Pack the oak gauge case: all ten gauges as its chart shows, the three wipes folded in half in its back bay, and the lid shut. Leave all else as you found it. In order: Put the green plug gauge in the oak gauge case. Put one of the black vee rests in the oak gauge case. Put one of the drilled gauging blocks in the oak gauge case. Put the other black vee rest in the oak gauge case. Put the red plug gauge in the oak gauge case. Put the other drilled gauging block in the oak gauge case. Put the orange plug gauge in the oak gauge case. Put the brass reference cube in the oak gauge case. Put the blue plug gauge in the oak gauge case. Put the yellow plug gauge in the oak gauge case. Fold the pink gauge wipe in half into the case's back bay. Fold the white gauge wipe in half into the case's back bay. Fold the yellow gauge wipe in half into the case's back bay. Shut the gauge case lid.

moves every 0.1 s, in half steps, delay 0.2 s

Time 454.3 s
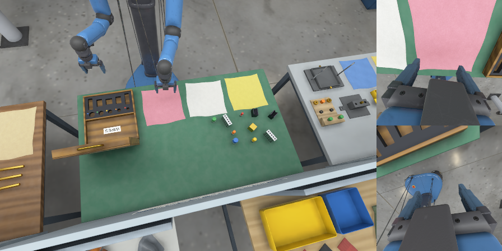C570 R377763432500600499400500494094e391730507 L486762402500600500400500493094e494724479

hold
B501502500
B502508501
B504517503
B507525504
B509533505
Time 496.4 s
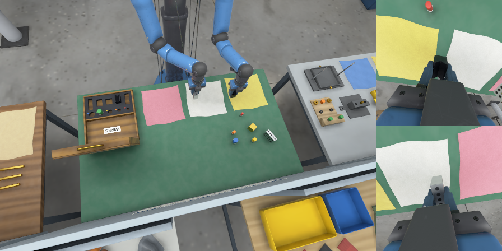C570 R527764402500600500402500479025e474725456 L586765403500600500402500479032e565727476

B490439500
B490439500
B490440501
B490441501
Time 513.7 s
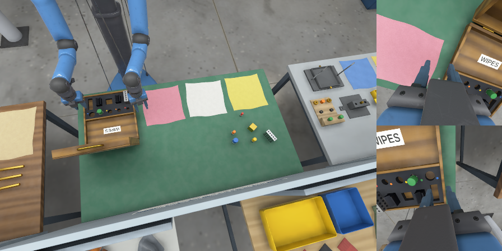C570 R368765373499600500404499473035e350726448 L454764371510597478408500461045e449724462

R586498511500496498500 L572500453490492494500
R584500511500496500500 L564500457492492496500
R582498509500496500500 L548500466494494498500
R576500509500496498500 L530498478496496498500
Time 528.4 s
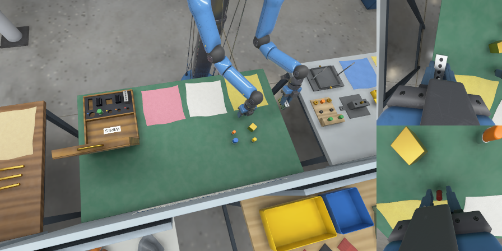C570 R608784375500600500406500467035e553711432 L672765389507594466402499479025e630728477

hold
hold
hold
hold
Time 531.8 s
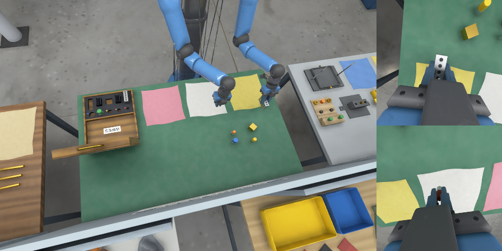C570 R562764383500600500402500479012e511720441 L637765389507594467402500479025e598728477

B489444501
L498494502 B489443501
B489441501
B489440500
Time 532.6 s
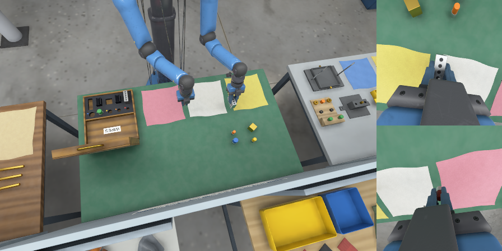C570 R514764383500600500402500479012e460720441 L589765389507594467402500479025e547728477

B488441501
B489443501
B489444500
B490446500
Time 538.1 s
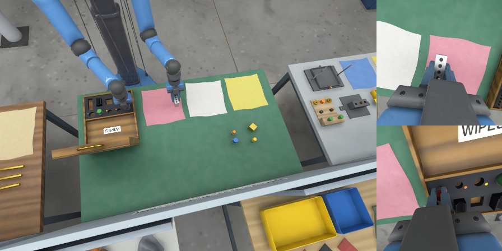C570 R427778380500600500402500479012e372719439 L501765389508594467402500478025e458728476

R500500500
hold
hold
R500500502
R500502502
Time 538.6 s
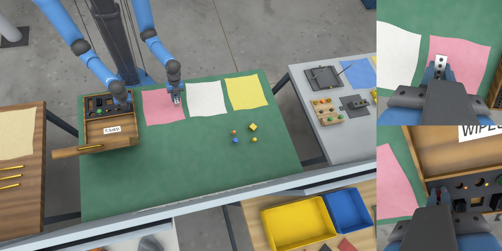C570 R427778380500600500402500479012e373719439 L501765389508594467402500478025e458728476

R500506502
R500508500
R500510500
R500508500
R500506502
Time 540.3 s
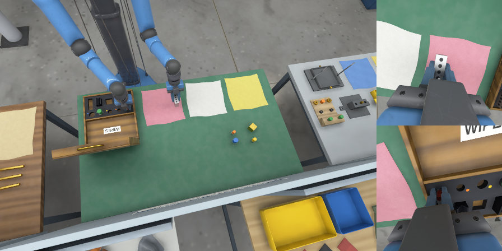C570 R427782380500600500402500479022e373719439 L501765389508594467402500478025e458728476

R498498502
hold
hold
hold
R500490500
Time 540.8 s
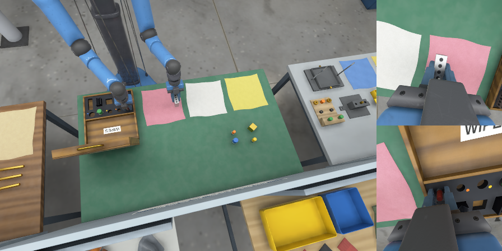C570 R427782380500600500402500479026e373719439 L501765389508594467402500478025e458728476

R500478500
R500460502
R498446502 L496496502
R490444500 L486494504
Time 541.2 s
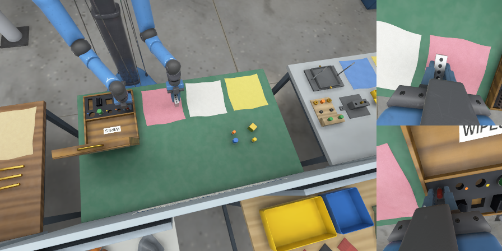C570 R427778380500600500402500479026e373719439 L501765389508594467402500478025e458728476

R480448498 L472494507
R458464495498500500500 L450492513
R436480491496500500503 L428492519
R420492486 L416492520
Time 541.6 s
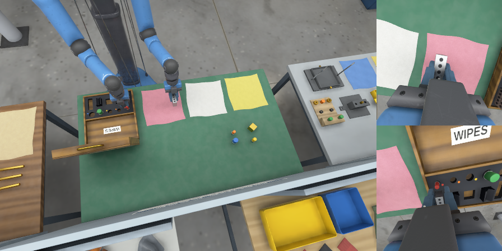C570 R424767379500600500402500479026e372720439 L497765389508594467402500478025e457728477

R412496486496500500500 L412490520
R410498486496500500500 L412490520
R412498484496500500500 L414492520
R414498484496500500500 L416492520500502500500
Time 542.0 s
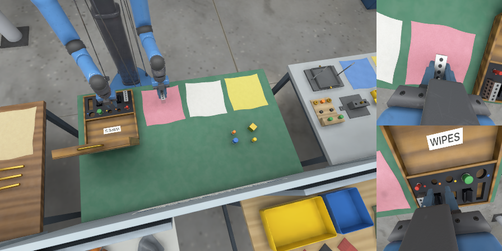C570 R406765376501600497402500479029e363723442 L478764394508594467402500478025e452730486

R414498484496500500503 L414492518
R412498484496500500500 L412494512
R412498484496500500500 L412494504
R412498484496502500500 L412496496
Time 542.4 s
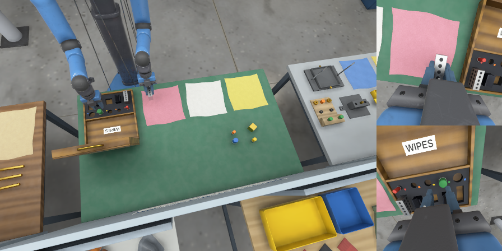C570 R387765373502600494402500479032e355726446 L459763398508594467402501479025e449730493

R412498484496502500500 L412496490
R412498484496500500500 L412496488
R414498484496500500504 L412496486
R414498486494500500500 L412496486
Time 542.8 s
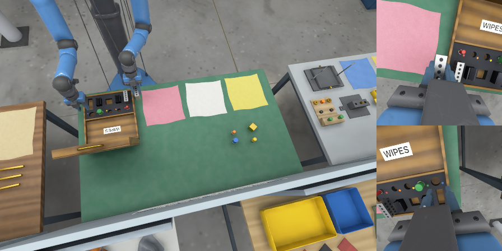C570 R367764369502600491402501479032e349727449 L440762397508594467402501479025e450730492

R412498486494500502505 L412494486
R412498486496500502500 L412496486
R412498484496500500500 L412496486
R414498484496500500500 L412496486
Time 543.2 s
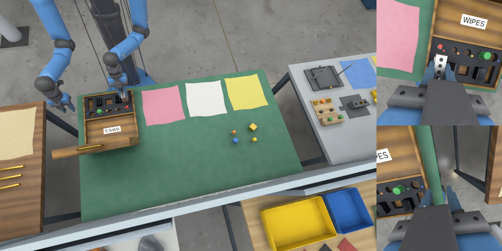C570 R348764366503599487402500479037e345728450 L421762393508594467402501479025e447729484

R414496484496500500500 L412496486
R416496484496500500500 L412496488
R422498486496500500503 L412496488
R442498491 L414494486
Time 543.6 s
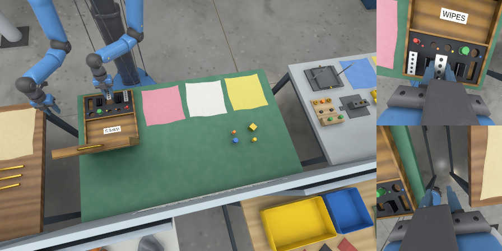C570 R329764362504599485402500479037e341727448 L401763390508594467402501479025e439728475

R464498495 L414494486
R484498498 L416498488
L422504490
L436518493
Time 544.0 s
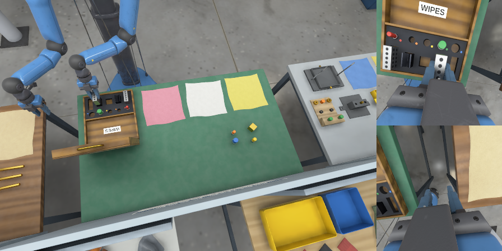C570 R318764360504599483402500479040e337726445 L382763387508594467402501479025e429724467

L456532495
L478538498
L492536500
L500526502
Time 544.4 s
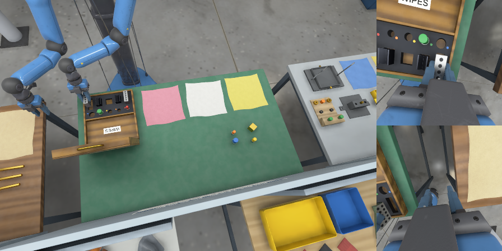C570 R318763360504599483402500479040e337726444 L369768385508594467402501479025e420720462

L502514502
R500498502 L502504502
hold
hold
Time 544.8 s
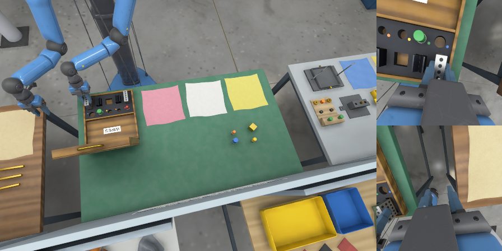C570 R318763360504599483402500479040e337726444 L369774385508594467402500479025e420719462

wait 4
L502496502
hold
hold
hold
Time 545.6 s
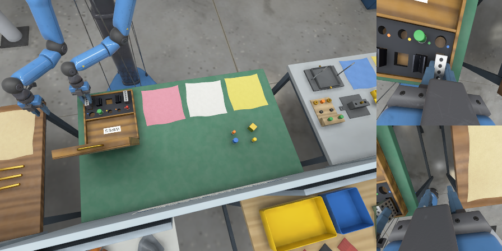C570 R318763360504599483402500479040e337726444 L369774385508594467402500479025e420719462

L500498500
L500500502
L500502502
L500504502
L500504502
L500502500
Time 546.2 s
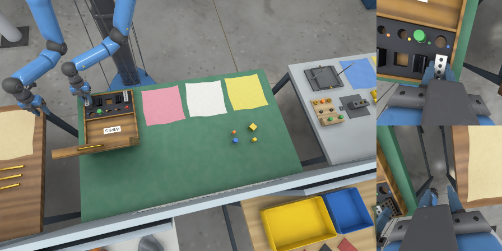C570 R318763360504599483402500479040e337726444 L369775385508594467402500479025e420720462

L500502500
hold
L500498502
hold
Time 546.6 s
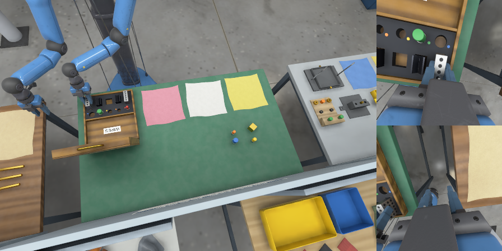C570 R318763360504599483402500479040e337726444 L369777385508594467402500479025e420719462

hold
L500498502
L500500502
L500504502
L500506502
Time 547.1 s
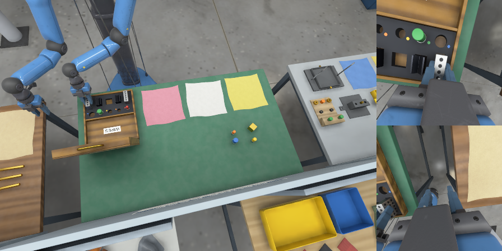C570 R318763360504599483402500479040e337726444 L369777385508594467402500479025e420719462

L500506502
L500506502
L500504502
L500502502
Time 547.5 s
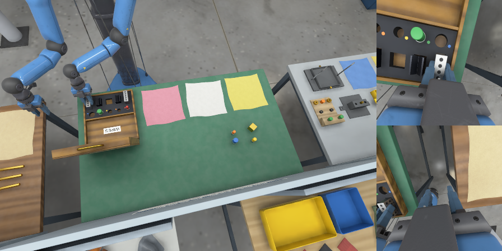C570 R318763360504599483402500479040e337726444 L369779385508594467402500479025e420719462

hold
hold
L500502502500500500510
hold
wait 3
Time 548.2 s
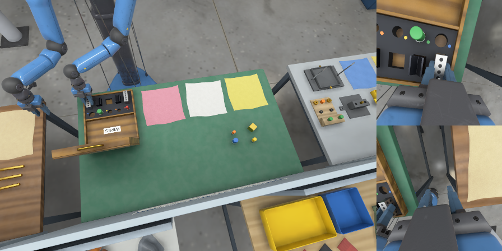C570 R318763360504599483402500479040e337726444 L369780385507594467402500479025e420719462

hold
hold
hold
L502490500
L502478500
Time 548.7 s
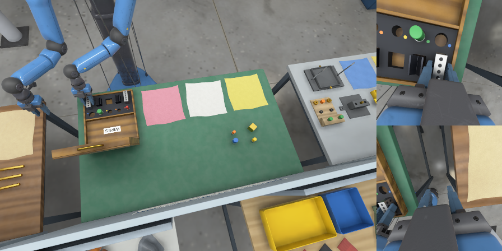C570 R318763360504599483402500479040e337726444 L369780385507594467402500479035e420719462

L500462500
L502448498
L512444498
L524452498502498500500
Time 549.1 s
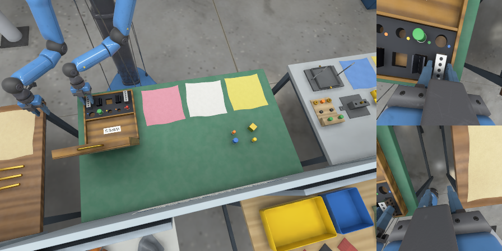C570 R318763360504599483402500479040e337726444 L369775385507594467402500479035e420720462

L546468497506494502500
L568482493510490504500
L582494494510490502500
R504500500 L586498494510490502500
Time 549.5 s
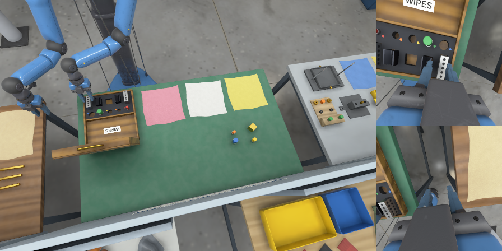C570 R318763360504599483402500479040e337726444 L375765385507595469403500477035e423721462

R514500500 L588498494510488504500
R528500503498498500500 L588498494510488504500
R552500503498496500500 L588498494512490502500
R574500503498494500500 L588498492512490502500
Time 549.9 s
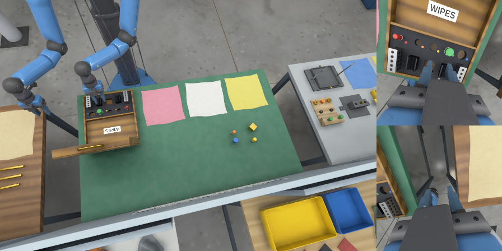C570 R318763360504599483402500479040e337726445 L391764383507597476405499470035e431723463

R586500504500492500500 L586498490510488502500
R590502504500490498500 L584500486510486502507
R590502504498492498500 L582502478508484504500
R590502504498492498500 L581504470506480504513
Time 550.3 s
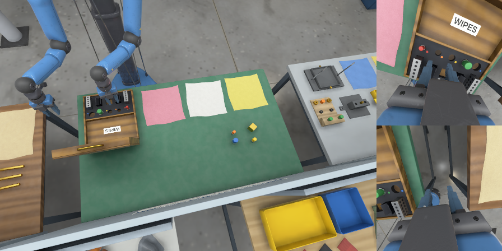C570 R334764361504598482403499475040e341727448 L413764381505599485408499461035e438724462

R590502504498492500500 L579504466506478504500
R590502504498492500500 L579504464508478504506
R592500504500490498500 L579504464506478504500
R592500502500490498500 L579504466506478502506
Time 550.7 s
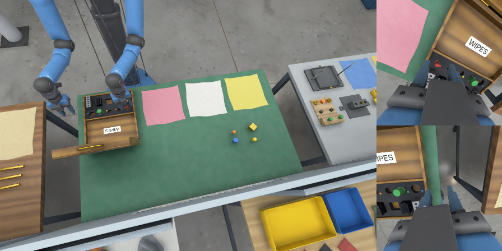C570 R354764362505598482405499469040e345727449 L431765375503600492414499448048e443722457

R590502504498492498500 L577504465506480502500
R590502504498492498500 L571502467506482504500
R586500504498492498500 L552502477504486504500
R580500504500492500500 L532500487502490502500
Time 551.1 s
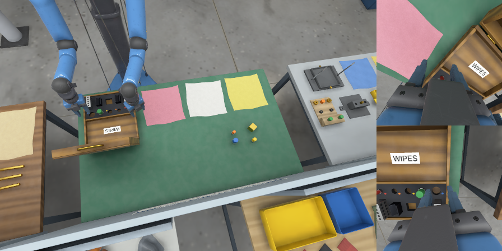C570 R374765362507598481407499462040e350727448 L448766367501600498424499435060e449718448

R560500503500494500500 L514500494
R536500503 L504498498500500498503
R516498502500498498500 L498500500500500498500
R504498500
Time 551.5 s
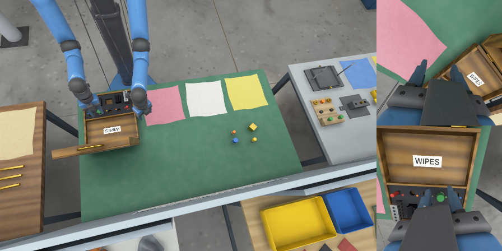C570 R391765363508598481410499457040e355726445 L456766364499600500430499429060e452715443

hold
L500498502500500500503
hold
hold
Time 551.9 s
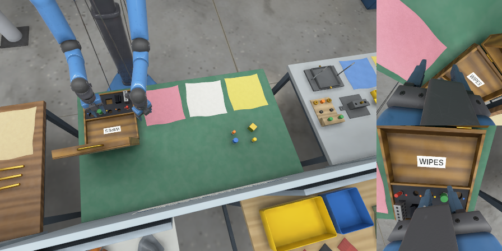C570 R393765363509598481410500457040e356725445 L456766363500600500430500429063e452715443

L500500500
hold
hold
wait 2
B500501500
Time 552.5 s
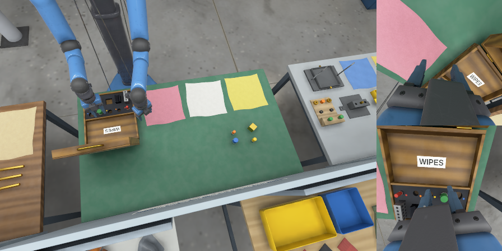C570 R393765363509598481410500457040e355725445 L456766364500600500430500429063e452715443

B501506500
B502512500
B504519500
B505526500
B506533500
